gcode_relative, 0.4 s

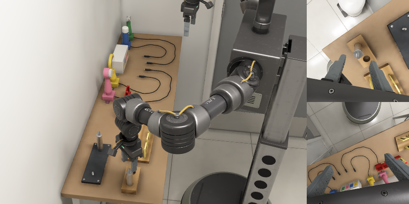R 361 -138 415, 0 0 -100, 0 100 0, 110. L 408 503 152, 0 0 -100, 83 -56 0, 51. Base. Camera 36 1358 1239, 24 -73 -64, -95 -33 2

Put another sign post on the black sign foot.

T2 G91 G1 X0.4 Y0.3 Z-36.8 A0.1 B0.6 C0.0 S50.7
